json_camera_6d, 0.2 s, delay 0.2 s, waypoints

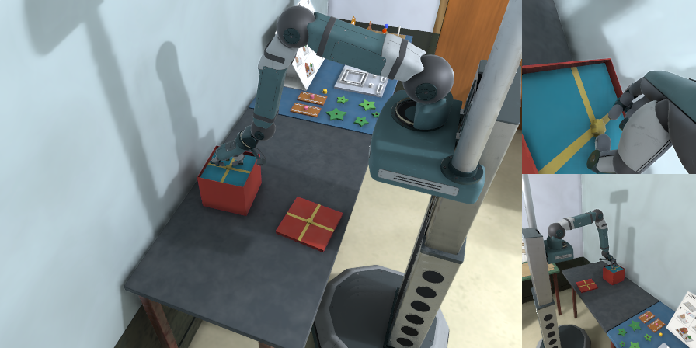R -112 -31 1542, -3 43 90, -100 4 -5, 14, tips 17 26 107, 17 68 108, 6 43 72. Base. Camera 1213, -4 -70 -71
{"arm": {"position": [-0.112, -0.031, 1.542], "rotation": [0.059, 0.901, -0.431, -0.998, 0.042, -0.049], "gripper": 0.014, "thumb": [0.017, 0.026, 0.107], "index": [0.017, 0.068, 0.108], "middle": [0.006, 0.043, 0.072]}, "base": [0.000, 0.000, 0.000]}

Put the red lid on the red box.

{"arm": {"position": [-0.089, -0.035, 1.519], "rotation": [-0.009, 0.876, -0.482, -1.000, -0.018, -0.014], "gripper": 0.021, "thumb": [0.016, 0.021, 0.107], "index": [0.016, 0.072, 0.108], "middle": [0.006, 0.043, 0.074]}, "base": [0.000, 0.000, 0.000]}
